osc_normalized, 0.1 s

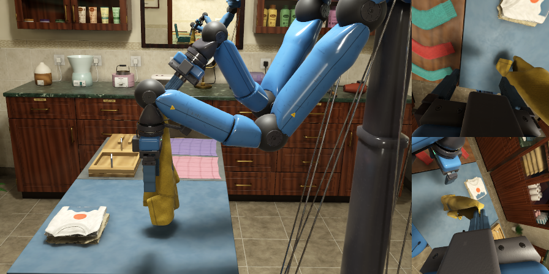R 559 66 405, 62 17 -77, 78 -23 58, 3. L 584 248 221, 0 0 -100, 0 -100 0, 94. Base. Camera 473 1234 644, -3 -95 -30, -100 2 2

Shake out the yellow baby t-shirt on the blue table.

[-0.012, 0.009, -0.071, -0.004, 0.043, -0.007, 1.00, 0.000, 0.000, 0.000, 0.000, 0.000, 0.000, -1.00, 0.000, 0.000, 0.000]
